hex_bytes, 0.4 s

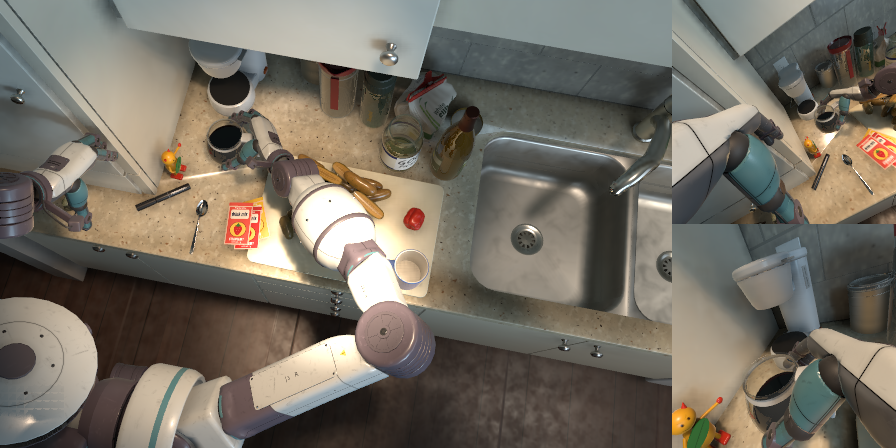R -236 1313 600, -76 64 11, 14 -1 99, 101, tips 20 -4 153, 29 118 155, 5 117 155. L -441 1048 383, 0 100 0, -19 0 -98, 119, tips 21 14 152, 30 -130 154, 6 -130 154. Camera 1379, 1 96 29, 100 -2 0

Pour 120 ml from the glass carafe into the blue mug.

87F7C44198008008004817FE7C88047FF8277FF80081E8017FF800800800800800000800800800800800800800800800
